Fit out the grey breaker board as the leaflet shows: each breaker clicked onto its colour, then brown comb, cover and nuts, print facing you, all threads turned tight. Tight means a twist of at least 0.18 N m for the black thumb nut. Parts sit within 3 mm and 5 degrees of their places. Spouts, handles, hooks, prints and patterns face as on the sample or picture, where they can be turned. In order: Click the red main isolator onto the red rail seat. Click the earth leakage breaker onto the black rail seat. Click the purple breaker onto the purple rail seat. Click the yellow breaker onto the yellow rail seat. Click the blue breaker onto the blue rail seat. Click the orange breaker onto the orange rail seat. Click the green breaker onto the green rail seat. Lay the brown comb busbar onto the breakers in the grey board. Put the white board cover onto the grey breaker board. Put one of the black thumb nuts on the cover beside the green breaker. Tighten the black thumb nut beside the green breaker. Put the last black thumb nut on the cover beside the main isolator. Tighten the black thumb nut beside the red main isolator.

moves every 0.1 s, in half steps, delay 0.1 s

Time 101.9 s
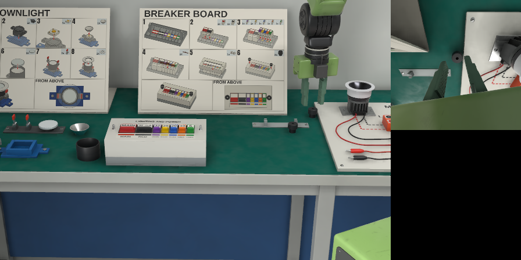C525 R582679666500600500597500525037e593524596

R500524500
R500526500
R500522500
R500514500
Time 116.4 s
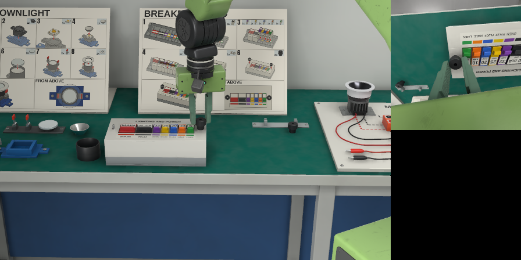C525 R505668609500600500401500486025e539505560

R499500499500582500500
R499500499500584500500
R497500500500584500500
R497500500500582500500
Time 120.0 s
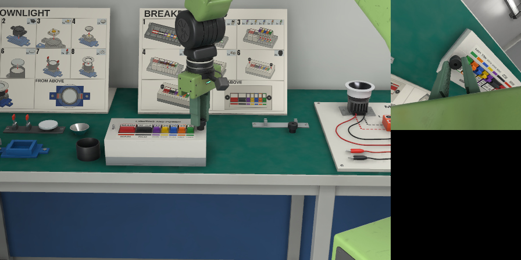C525 R504668608500600500439500421024e538505560

hold
hold
R500500500
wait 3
R501498501500480500510
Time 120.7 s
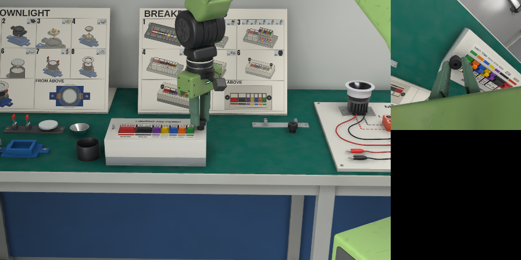C525 R504668609500600500436500423024e538505560

R501498501500456500508
R503498500500436500500
R500500500500424500500
R500500500500418500500
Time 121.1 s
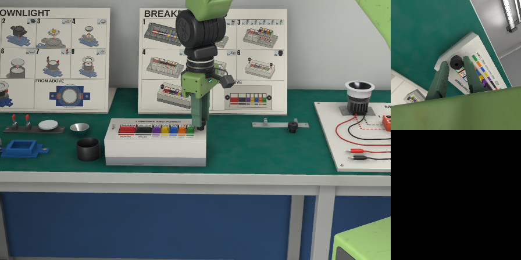C525 R505667609500600500467500406033e539505560

R500500500500418500500
R500500500500418500500
R500500500500418500500
R500500500500418500500
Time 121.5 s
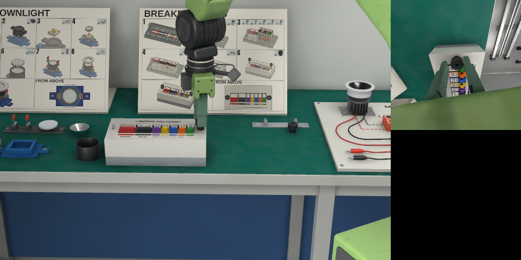C525 R505667609500600500528500404033e539505560

R500500500500418500500
R500500500500416500500
R500500500500416500500
R500500500500418500500
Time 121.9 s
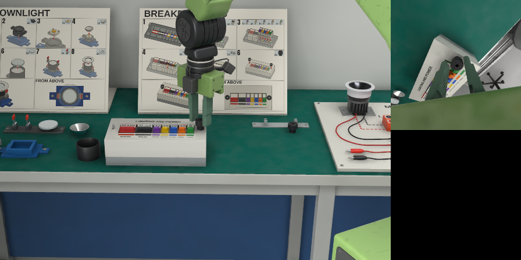C525 R505668609500600500578500438033e539505560

R500500500500418500500
R500500500500418500500
R500500500500418500500
R500500500500418500500
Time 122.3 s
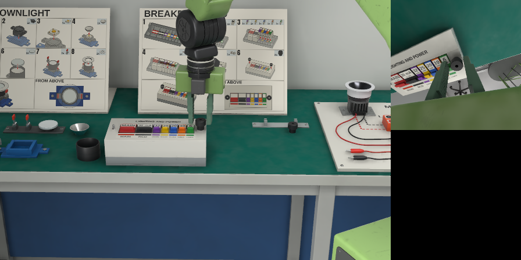C525 R505667609500600500600500495033e539505560

R500500500500416500500
R500500500500416500500
R500500500500418500500
R500500500500418500500
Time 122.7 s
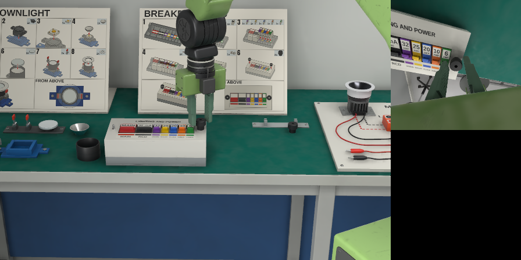C525 R505667609500600500584500554033e539505560

R500500500500418500500
R500500500500418500500
R500500500500416500500
R500500500500416500500
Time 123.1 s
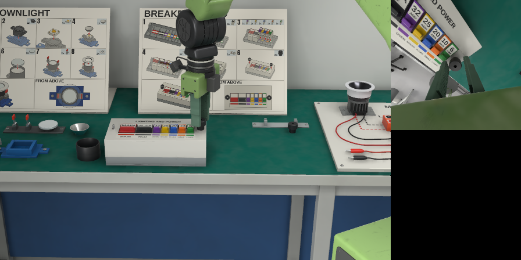C525 R505668609500600500538501593033e539505560

R500500500500418500500
R500500500500418500500
R500500500500418500500
R500500500500418500500
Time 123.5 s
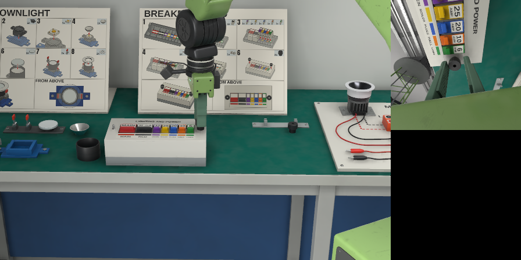C525 R505667609500600499477501597033e539505560

R500500500500418500500
R500500500500416500500
R500500500500416500500
R500500500500418500500
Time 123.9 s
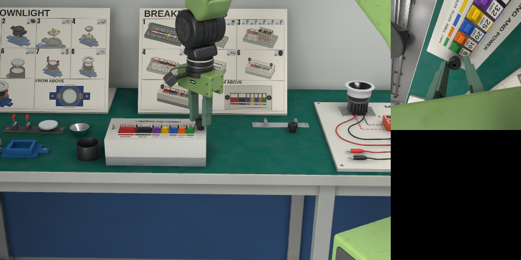C525 R505668609500600499424501565033e539505560

R500500500500418500500
R500500500500418500500
R500500500500418500500
R500500500500418500500
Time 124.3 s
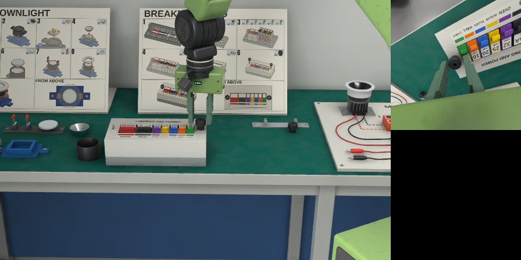C525 R505668609501600500400501510033e538505560

R500500500499422501500
R500500500499452501500
R500500500500482500500
hold
